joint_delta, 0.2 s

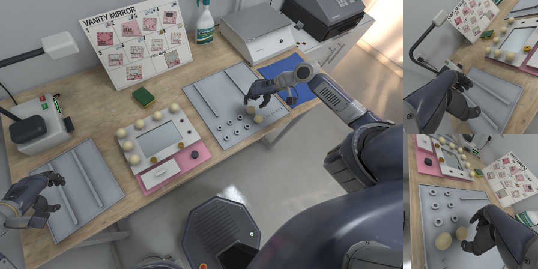R joints 87 62 -88 96 86 -66 -43, 438 -326 960, 0 0 -100, 69 72 0, 30, tips 15 15 124, 15 78 126, 6 43 74, -10 40 66, -21 39 59. L joints 91 53 -60 101 71 -87 -25, 417 420 1043, 0 0 -100, -94 34 0, 52, tips 15 -14 124, 20 -79 125, 4 -81 126, -13 -81 122, -28 -82 109. Torso joints 656. Base. Camera 153 118 1611, 37 -24 -90, -49 -87 3

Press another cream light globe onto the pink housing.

R502493495497495504495501t500499500i500500500m500500499r500500500l500500500 L500500500500500500500499t500500500i500500500m500500500r500500500l500500500 B500500500
